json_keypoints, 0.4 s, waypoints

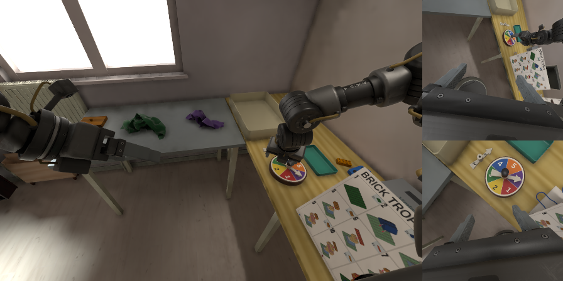R 506 -355 214, 34 -25 -91, -60 -80 0, 84. L 383 99 449, 30 -60 -74, -51 -76 41, 110. Base. Camera 133 -15 698, 73 -13 -67, -18 -98 0
{"right": {"points": [465.7, -325.0, 322.9, 537.4, -313.5, 214.1, 474.8, -396.7, 213.9]}, "left": {"points": [346.5, 170.8, 538.0, 349.3, 49.5, 475.5, 415.8, 147.9, 422.7]}, "base": [0.0, 0.0, 0.000]}

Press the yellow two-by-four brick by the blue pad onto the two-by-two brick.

{"right": {"points": [465.2, -325.0, 323.1, 537.0, -313.5, 214.4, 474.4, -396.7, 214.1]}, "left": {"points": [345.8, 171.0, 538.2, 348.7, 49.7, 475.7, 415.2, 148.1, 422.9]}, "base": [92.5, 0.0, -0.001]}
